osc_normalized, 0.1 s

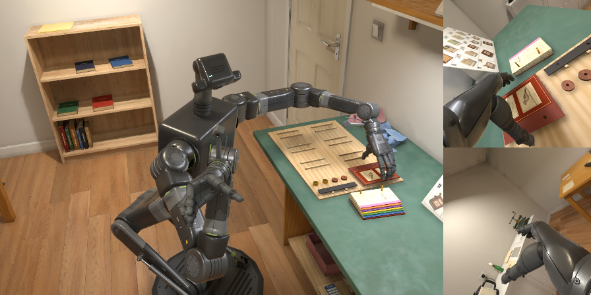R 381 -480 391, 78 -62 4, -62 -78 0, 96, tips 15 -12 123, 21 106 124, 4 106 125, -13 107 122, -28 104 102. L 599 339 43, 0 0 -100, -69 72 0, 96, tips 15 25 116, 22 -119 116, 4 -119 118, -12 -119 114, -28 -113 96. Base. Camera 758 -1066 955, -44 74 -51, 88 48 -6

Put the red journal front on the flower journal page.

[0.000, 0.000, 0.000, 0.000, 0.000, 0.000, -1.00, 0.000, 0.000, 0.000, 0.000, 0.000, 0.000, 0.000, 0.000, 0.000, 0.000, 0.000, 0.000, 0.000, 0.000, 0.000, -0.007, 0.003, -0.045, 0.000, 0.000, 0.000, -1.00, 0.000, 0.000, 0.000, 0.000, 0.000, 0.000, 0.000, 0.000, 0.000, 0.000, 0.000, 0.000, 0.000, 0.000, 0.000, 0.000, 0.000, 0.000]
